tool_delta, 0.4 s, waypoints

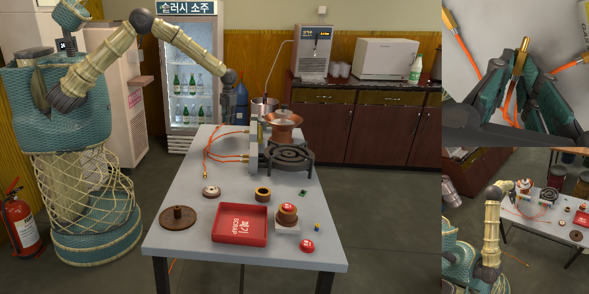R 39 553 1520, 0 100 1, 65 1 -76, 15. Camera 1448, 0 43 90, 100 0 0

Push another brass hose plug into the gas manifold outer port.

R464565497499500552485
